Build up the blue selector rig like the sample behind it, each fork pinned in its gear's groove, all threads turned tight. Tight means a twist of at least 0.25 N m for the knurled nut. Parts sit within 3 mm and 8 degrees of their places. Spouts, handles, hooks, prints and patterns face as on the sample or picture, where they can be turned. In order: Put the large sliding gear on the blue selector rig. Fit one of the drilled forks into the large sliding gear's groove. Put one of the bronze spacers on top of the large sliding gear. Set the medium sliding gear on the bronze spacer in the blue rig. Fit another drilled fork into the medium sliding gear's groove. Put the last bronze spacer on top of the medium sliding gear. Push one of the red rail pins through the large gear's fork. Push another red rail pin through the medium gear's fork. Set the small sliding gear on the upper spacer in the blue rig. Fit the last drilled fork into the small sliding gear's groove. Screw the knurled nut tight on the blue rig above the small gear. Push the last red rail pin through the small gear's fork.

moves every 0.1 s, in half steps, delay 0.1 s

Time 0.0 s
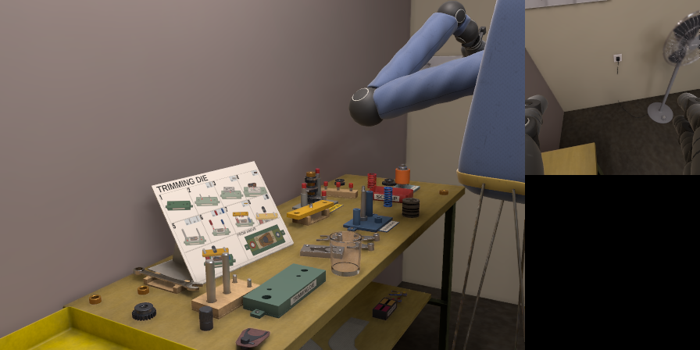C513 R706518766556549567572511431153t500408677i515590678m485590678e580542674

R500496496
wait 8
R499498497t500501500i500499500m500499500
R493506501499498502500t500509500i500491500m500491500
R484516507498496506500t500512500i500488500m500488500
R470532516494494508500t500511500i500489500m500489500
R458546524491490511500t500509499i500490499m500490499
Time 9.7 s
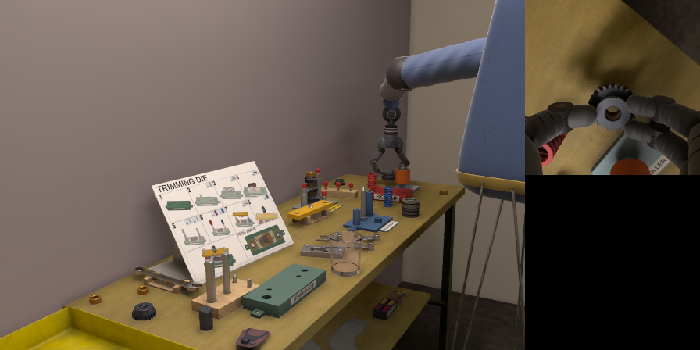C513 R633628830499600504600501499030t500472658i515524660m485524660e613515720

R503436482531500508500t500506498i500495498m500494498
R504434480537500509500t500507497
R506430481543500511500t500508497i500494498m500494498
R507426479549500512500m500493498
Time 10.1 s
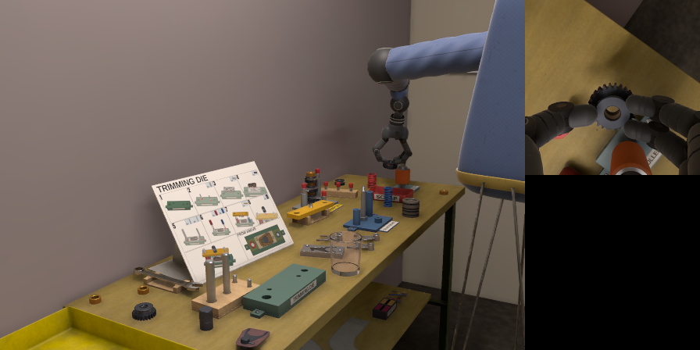C513 R634615827491595529600509500029t500472659i515523660m485524660e594511703

R507418477555502514500
R506418474549502512500e436498419
R508422475539500510500e453496440
R505442483526500506500e477494467
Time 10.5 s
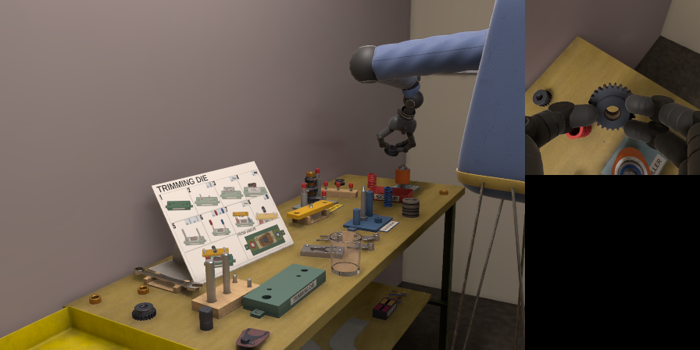C513 R635597824483578560598518505029t500472659i515523661m485524661e579509686

R503464488512500503500
R502482494
hold
hold
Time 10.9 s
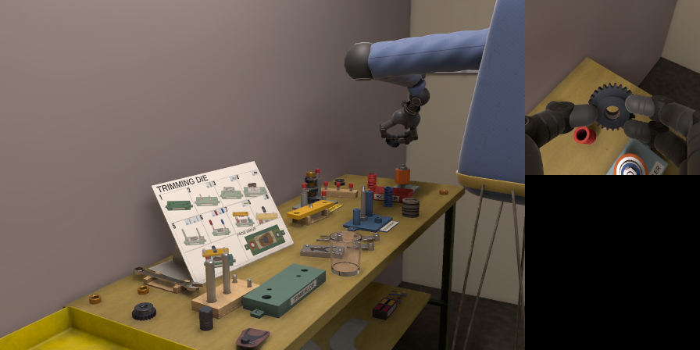C513 R635591823481572566598520507029t500472659i515523661m485524661e578507684

hold
hold
hold
R500494496
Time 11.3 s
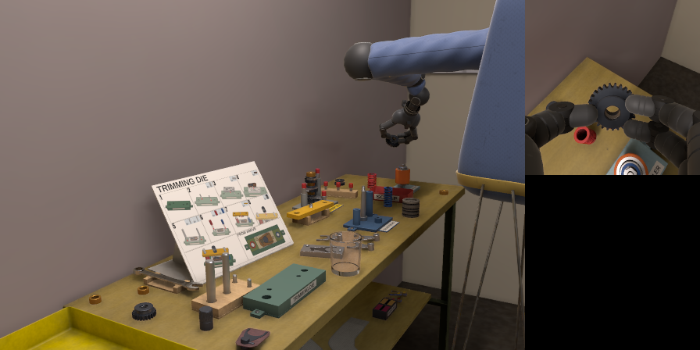C513 R635591823481572566598520506029t500472659i515523661m485524661e577507684

hold
R497492497502500501500
hold
R500494496
hold
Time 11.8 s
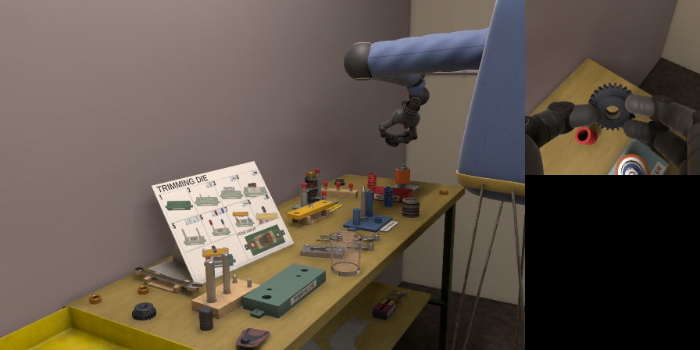C513 R635591823481572567598520507029t500472659i515523661m485524661e577507683

B500501501
B498507506
B495518513
B493529521
B490539529
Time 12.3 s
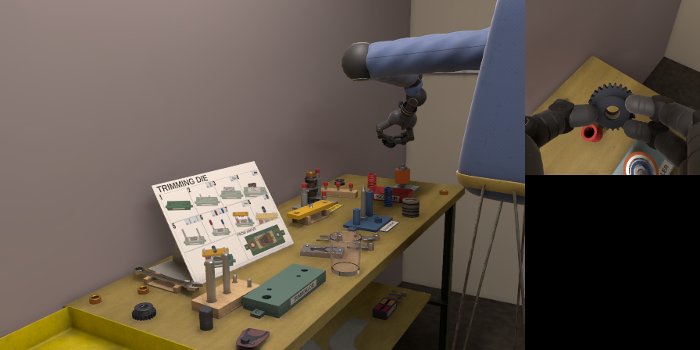C513 R626592818479572566597520509029t500472659i515523661m485524661e568507674

B487548536
B485555541
B483560545
B482563547
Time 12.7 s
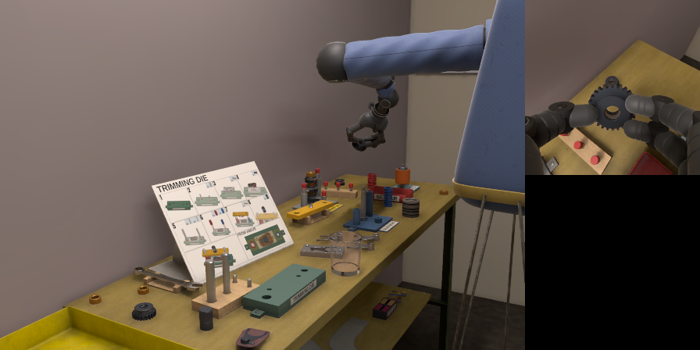C513 R584590792472572563596520520029t500472659i515523661m485524661e543507641

B482565549
B482564549
B483561547
B485555542
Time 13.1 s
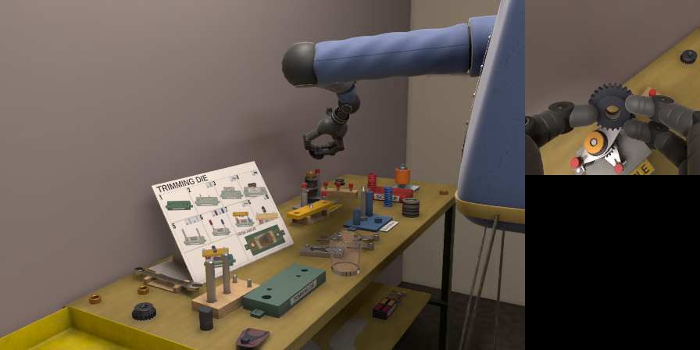C513 R538591753463572559592520533029t500472660i515523661m485524661e519507599

B487549537
R506498502500500500500 B489540530
R504498502t500508495 B492530522
B495519514
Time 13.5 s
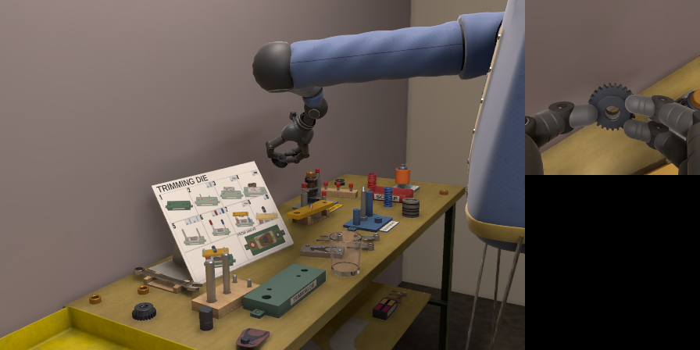C513 R508590721458572555588519542029t500472660i515523661m485524661e506508570

hold
hold
hold
R513494495 B500500500
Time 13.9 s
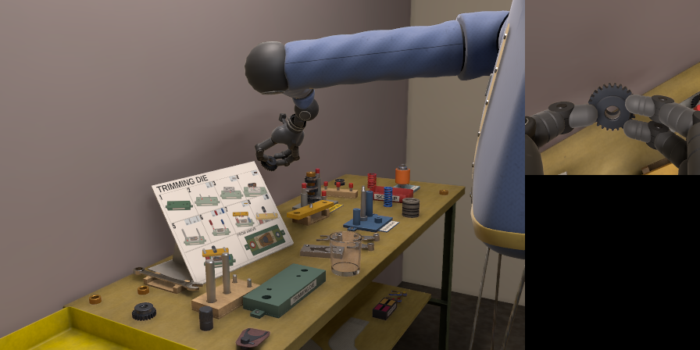C513 R504591717457572554588520544029t500472659i515523661m485524661e505508566

R528488485500502500500
R549486477495506502500
R569488479488512504500
R601490481477528508500e505468545
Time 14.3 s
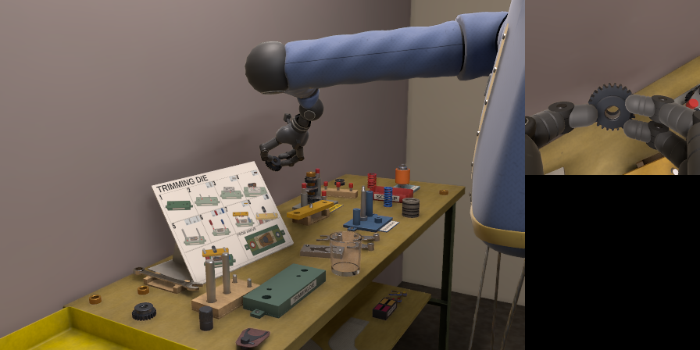C513 R511590714458573554589522541029t500472659i515523661m485524661e505506567

R622494477470546516500e510452549
R633496472469558524500e509456547
R635498467471566527500e509460541
R637500468466570525500e515454563
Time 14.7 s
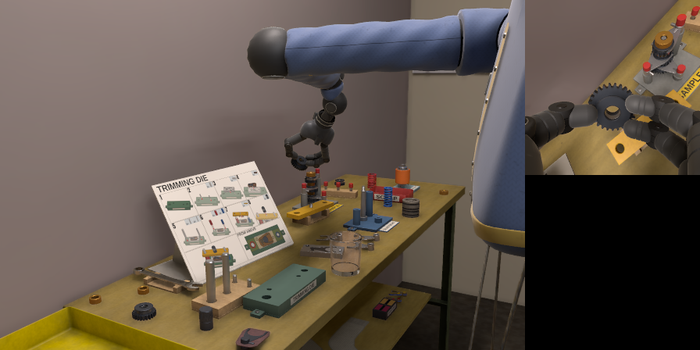C513 R537590710465578552592539503029t500472659i515523661m485524661e506496576

R634506469454570518500e528448585
R622504477444566505500e536444601
R605514481438558494500e546446610
R591518483440548484500e557434614
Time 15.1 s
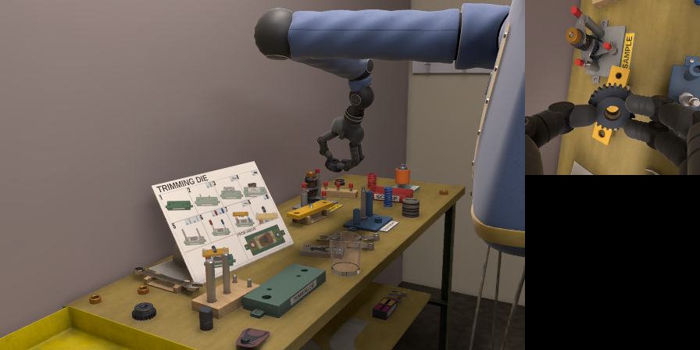C513 R563592703481591537575538446029t500472659i515523661m485524661e513484595

R583524487443540481500e565426615
R568532487456528482500e562450601
R550540488471516486500e545494575
R527536492486508492500
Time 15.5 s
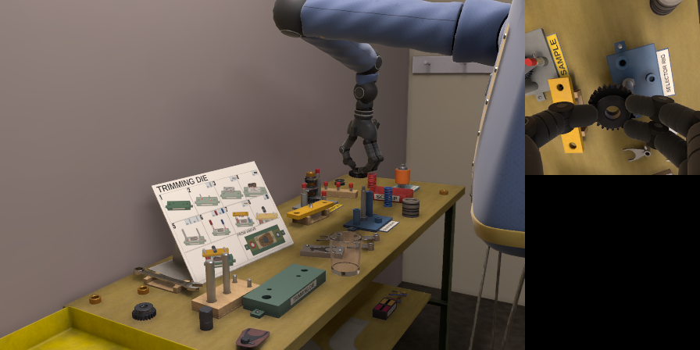C513 R580600700497600505561506421029t500472659i515523661m485524661e525474613

R511528494
R502514496498500499500
hold
hold
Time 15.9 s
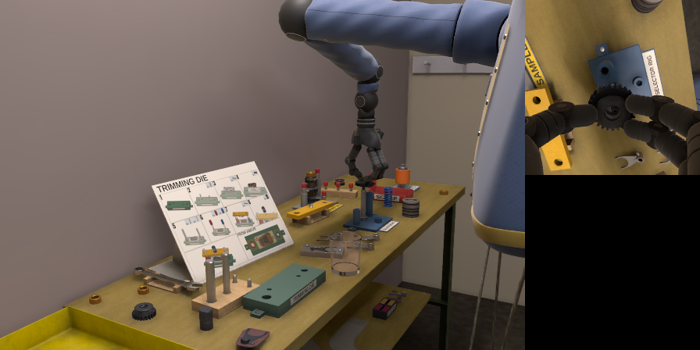C513 R582605700500600501559501419029t500472659i515523661m485524661e526477616

hold
R497500490
R493502484
R492508484498500499500
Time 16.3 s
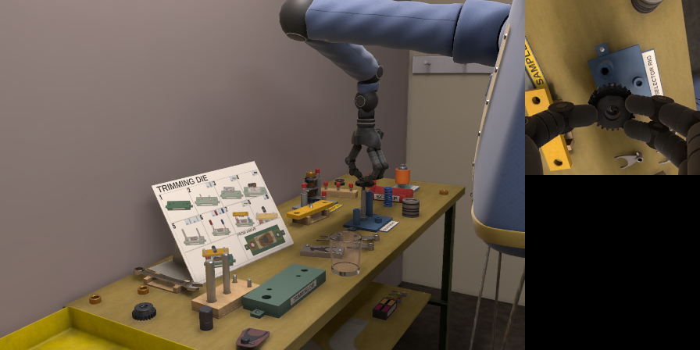C513 R582605699500600501559501419029t500472659i515523661m485524661e525477615

R494512489
R500512496
R502508496
R502506494
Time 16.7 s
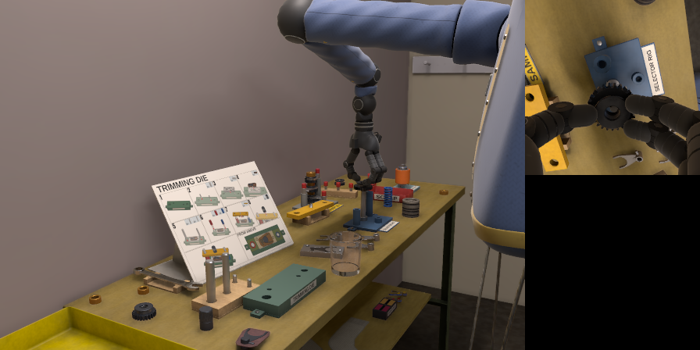C513 R581609698500600499559499419029t500472659i515523661m485524661e525479615

R502502496
R502502496
R501502498
R501502498
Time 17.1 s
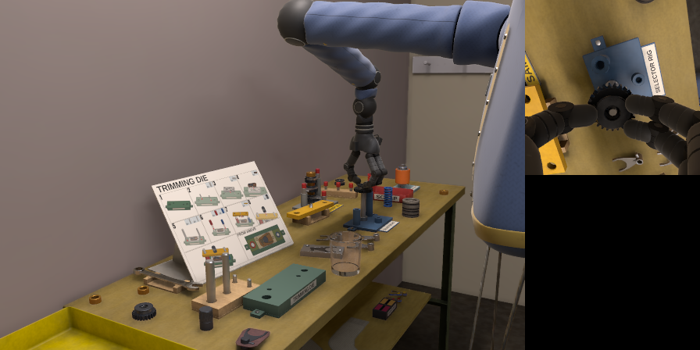C513 R581610697500600500559500419029t500472659i515523661m485524661e524480615

R501502498
R501502498
R501504498
R501514498
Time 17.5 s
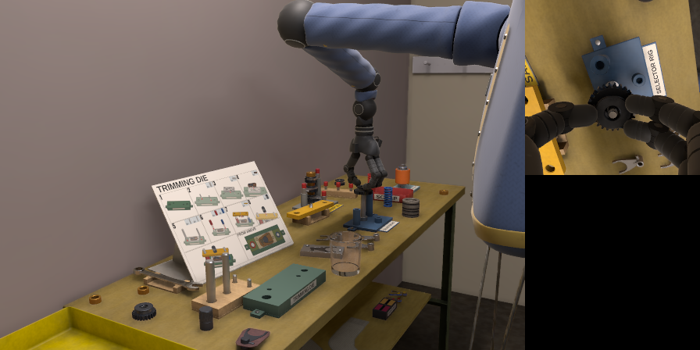C513 R581612697500600499559499419029t500472659i515523661m485524661e525481615

R501530498
R501548498
R503558499
R501556498
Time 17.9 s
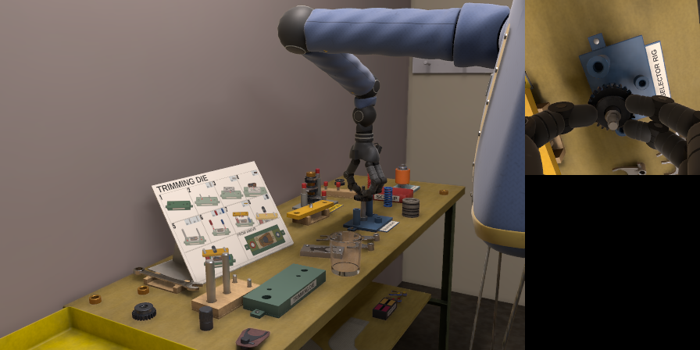C513 R581620697500600499559499419029t500472659i515523661m485524661e525488617

R501548498
R501534498
R501524498e506520511
R501512498
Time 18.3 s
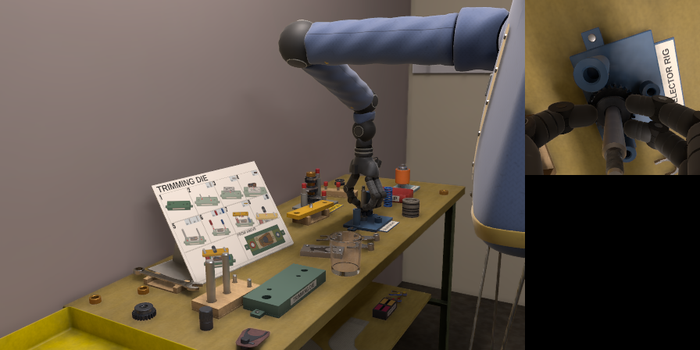C513 R581631697500600499559499419029t500472659i515523661m485524661e525495618

R501506498
R501500498503500499500
hold
hold
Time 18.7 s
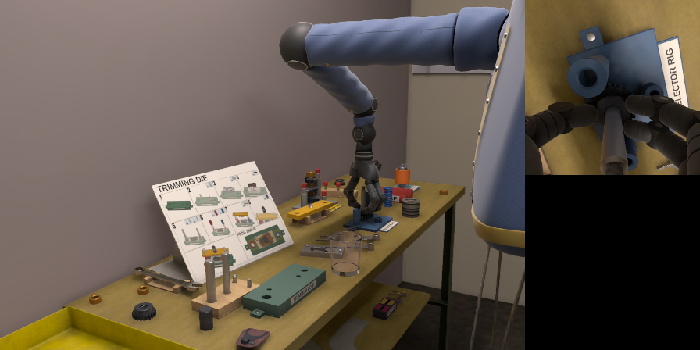C513 R581632697501600500559500419029t500472659i515523661m485524661e525495618

R501496498
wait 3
Rt500507497i500495498m500494497
Rt500503499i500498499m500497499
Rt500499500i500501500m500501500
Rt500498500i500502500m500502500
Rt500496500i500503500m500503500
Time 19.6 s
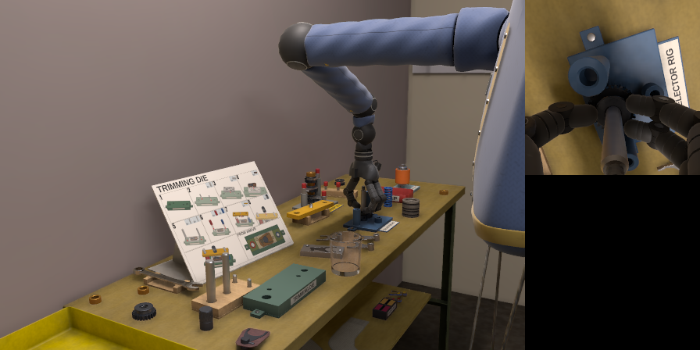C513 R581632697501600500559500419030t500472659i515524661m485525661e525495617

Rt500495500i500505500m500505500
Rt500497500i500506500m500505500
Rt500499500i500504500
Rm500501500
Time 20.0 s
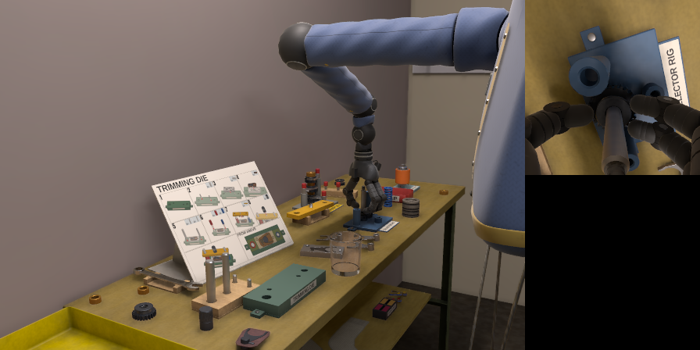C513 R581632697501600500559500419040t500468659i515530661m485530661e525495617

Rt500501500
Rt500499500i500501499m500501499
R502488496t500497500i500504499m500504499
R502474496
R496458488504502502500
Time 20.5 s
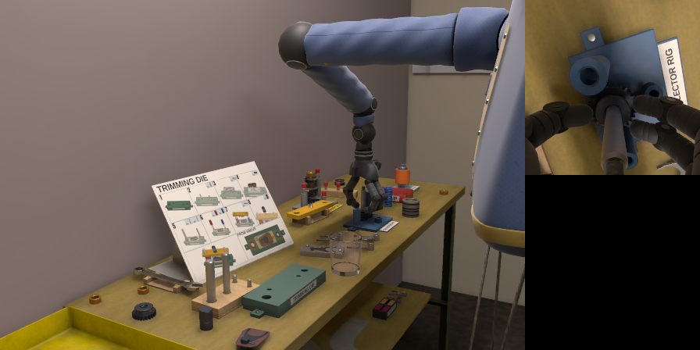C513 R581630697501600500559500419044t500466659i515533660m485533660e525494617

R489446474508508506500t500504500i500497500m500497500
R474446448521522513500t500503500i500495500m500495500
R461456421534538523500t500504500
R451468400533552531500i500499500m500501500
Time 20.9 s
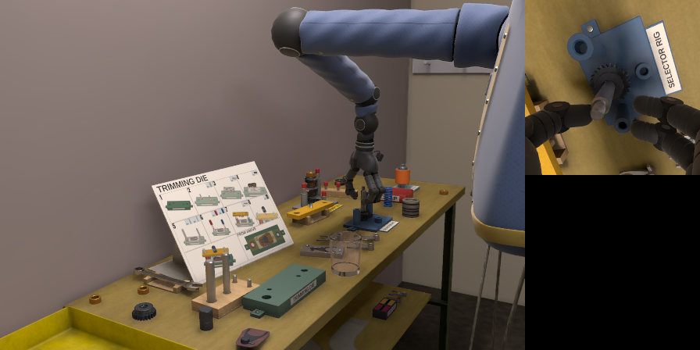C513 R575620688492598516545518412039t500469659i515529660m485530660e517484602

R444476390524562536500t500504499i500499500m500499500e456466387
R441490391506568528500t500499500e464470392
R439500395483568519500t500501499i500498499m500497499e475464408
R443514403475560509500t500504499i500495499m500495499e482474419
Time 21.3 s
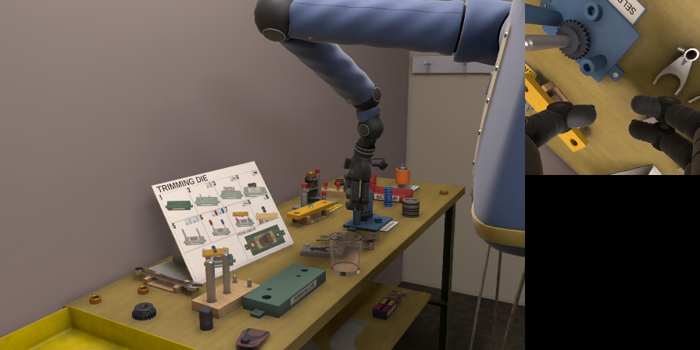C513 R562617665483594528494527404037t500470658i515529660m485529660e509475579

R447524413476548501500t500501500i500499500m500499500
R460530434482530497500t500503500i500498500m500498500
R477530462490514498500t500498501i500502501m500502501
R493522484
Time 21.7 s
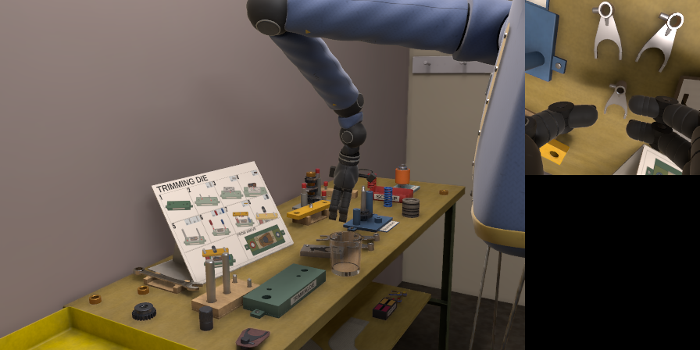C513 R553624652489597520470516406032t500473658i515526659m485527659e506476566

hold
hold
hold
R500498496
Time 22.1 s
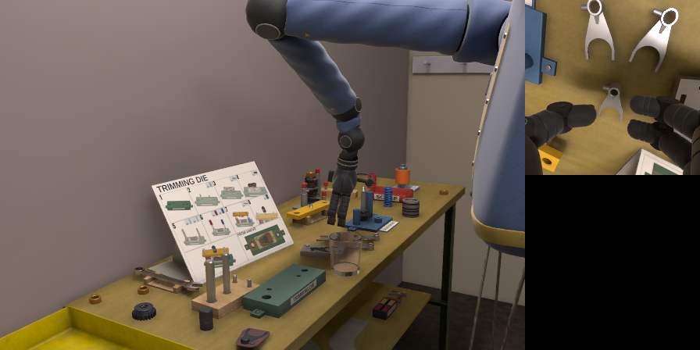C513 R553625651489598519470515406035t500471659i515528660m485528660e506477567

R496506498495500496500
R493516506489500489500
R491528511479498478500
R490536513469496470500
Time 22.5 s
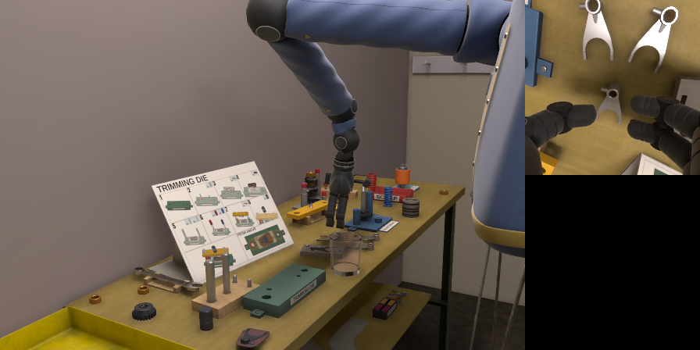C513 R552629652497599510471509405035t500471659i515528660m485528660e506479570

R493536512472496473500
R497534507483498484500
R498530499492500492500
R500526494t500505500i500496500m500496500
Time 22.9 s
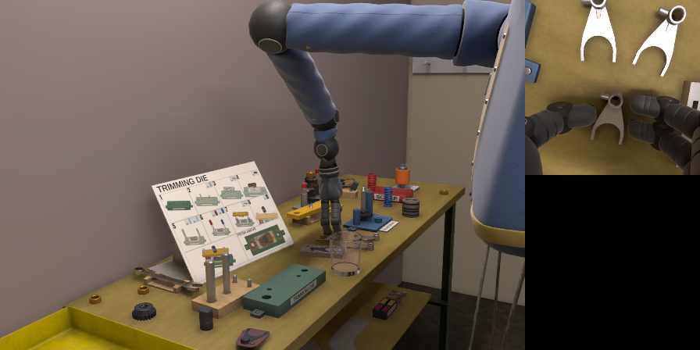C513 R551638654511599495473499404035t500471659i515528660m485528660e507486577

R500518496t500506500i500495500m500495500
R501512498
Rt500503500i500495500m500495500
Rt500502500i500495500m500495500
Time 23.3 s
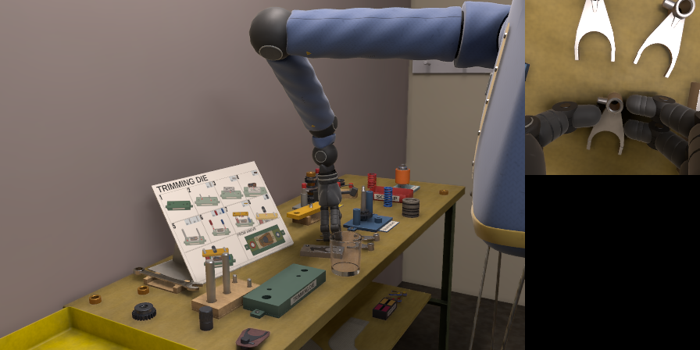C513 R551641654511599495473499404024t500477659i515523660m485523660e507488578

Rt500502500i500495500m500495500
Rt500499500i500495500m500500501
Rt500498500i500499500m500501500
Rt500501499m500498499
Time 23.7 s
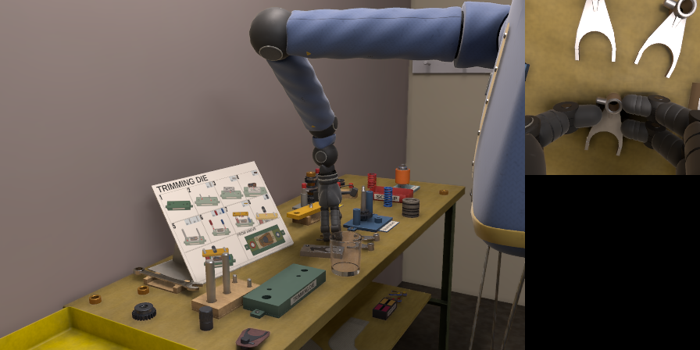C513 R551641654511599496473499404021t500476659i515518660m485521661e507488578

Rt500504498i500499498m500496498
Rt500505498i500497498m500495498
Rt500503499i500498499m500497499
Rt500503499i500498500m500497499
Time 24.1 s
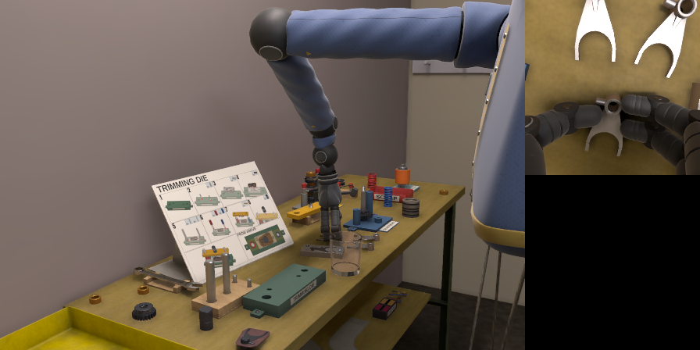C513 R551641654511599496473499404019t500478658i515518659m485520660e507488578

hold
hold
R501492498t500504498i500497499m500496499e501492507
R503482499
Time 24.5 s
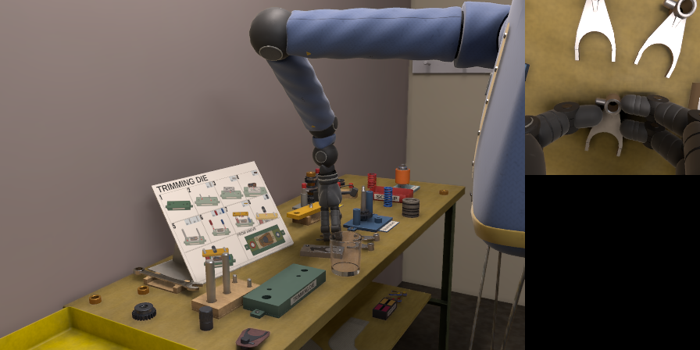C513 R551641654511599496473499404019t500478658i515518660m485519660e507487578

R508466501503500503500
R516454509508500508500
R534442518518502514500
R549434527528504522500t500505498i500497499m500496499
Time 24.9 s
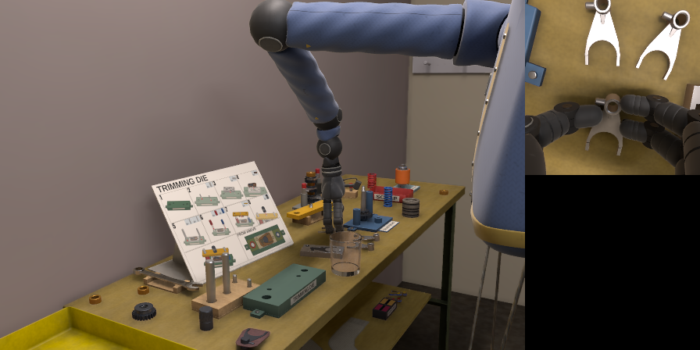C513 R555632657506600502473504404018t500478658i515517660m485519660e508481577

R564430539534506527500
R576434546536508528500m500495498
R583438556525510517500t500506498i500496499
R587440562508512506500e538466591
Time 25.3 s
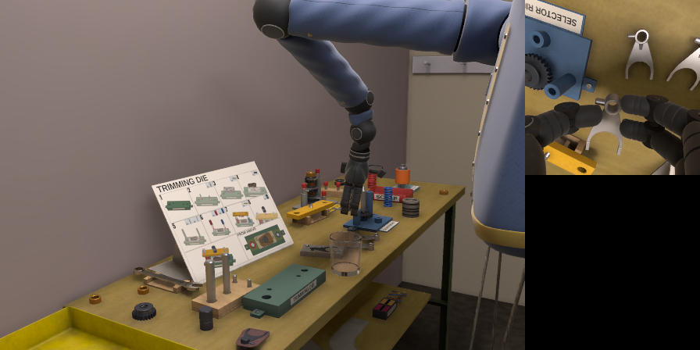C513 R570618667489596525465520408018t500478659i515517660m485519660e511474585

R586448565488512493500e551456607
R585456567472512484500e555468609
R578468562468510483500e556488605
R567484553471506486500
